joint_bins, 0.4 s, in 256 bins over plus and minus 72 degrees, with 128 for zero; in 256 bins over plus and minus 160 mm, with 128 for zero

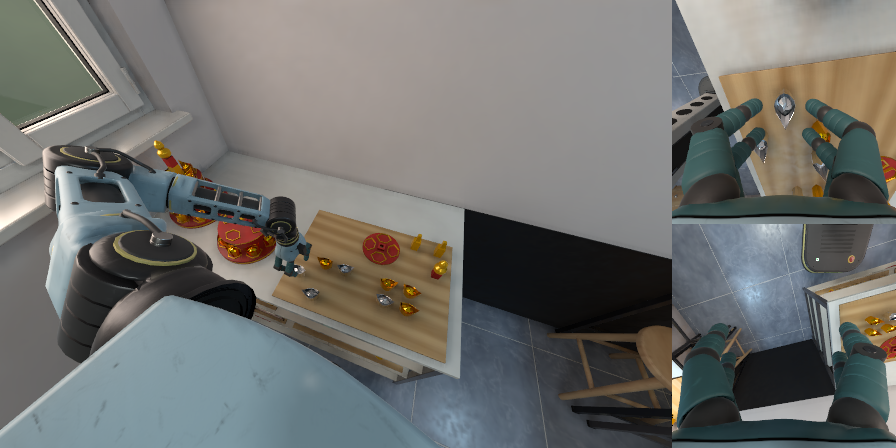R joints 137 102 -112 134 -80 113 126, 300 -368 1120, 0 0 -100, 0 100 0, 112, tips 19 -66 131, 19 66 131, -19 66 131, -19 -66 131. L joints 44 87 -82 126 -117 62 54, 305 336 844, 0 0 -100, 99 13 0, 44, tips 19 30 131, 19 -30 131, -19 -30 131, -19 30 131. Torso joints 760. Base. Head 36 52. Camera 113 44 1454, 50 36 -79, 59 -81 0

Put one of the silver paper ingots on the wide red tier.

128 128 128 128 128 128 128 255 128 128 128 128 128 128 128 128 128 128 128 128 128 127 128 127 128 129 128 101 128 128 128 128 128 128 128 128 128 128 128 128 128 128 128 128 128 128
